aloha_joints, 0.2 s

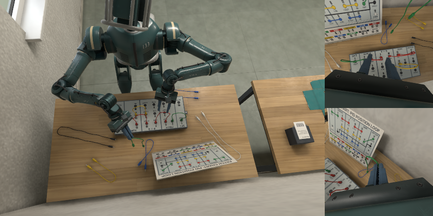R joints 87 33 -68 100 61 -71 9, 590 -58 325, 67 36 -66, 69 -63 36, 3. L joints 103 48 -86 124 80 -80 58, 445 125 273, 47 -17 -87, -35 -94 -1, 38. Torso joints 368. Base. Camera 782 43 1243, -33 8 -94, 11 99 4
[1.805, 0.841, -1.501, 2.173, 1.402, -1.402, 1.005, 0.35, 1.512, 0.571, -1.180, 1.738, 1.064, -1.244, 0.162, 0.03, 0.368, 0.000, 0.000, 0.000]

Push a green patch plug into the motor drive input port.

[1.805, 0.842, -1.501, 2.173, 1.402, -1.402, 1.005, 0.35, 1.535, 0.575, -1.130, 1.704, 1.191, -1.308, 0.331, 0.06, 0.368, 0.000, 0.000, 0.000]
